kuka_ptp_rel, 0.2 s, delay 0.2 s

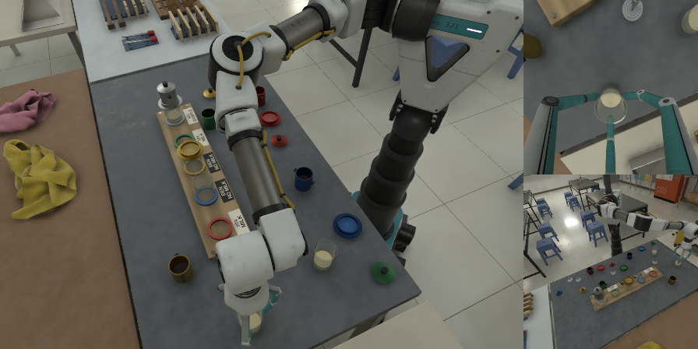R joints 91 27 -109 75 95 -71 -37, 686 -165 62, 0 0 -100, 8 100 0, 51, tips 0 -32 199, 28 16 199, -28 16 199. Torso joints 404. Base. Camera 871 -20 860, -54 -31 -78, -48 88 -2

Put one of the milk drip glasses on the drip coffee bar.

PTP_REL {A1 3.48, A2 5.46, A3 -1.63, A4 7.42, A5 0.52, A6 -0.21, A7 2.66}
GRIP(36.8)
SET_torso({t1 -1.9})
